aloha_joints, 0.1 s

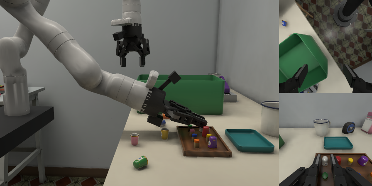R joints 58 66 41 95 -30 -26 -23, 768 -53 42, 93 0 -38, 0 -100 -1, 25. L joints 3 31 -3 80 -3 68 119, 572 264 167, 2 -8 -100, -83 55 -6, 85. Camera 654 -689 232, -6 98 -19, 100 6 0
[0.044, 0.539, -0.060, 1.398, -0.048, 1.184, 2.077, 1.00, 1.007, 1.160, 0.724, 1.655, -0.527, -0.457, -0.401, 0.29]

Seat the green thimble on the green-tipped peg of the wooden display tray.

[0.044, 0.539, -0.060, 1.397, -0.048, 1.184, 2.077, 1.00, 0.929, 1.033, 0.620, 1.715, -0.469, -0.458, -0.481, 0.29]
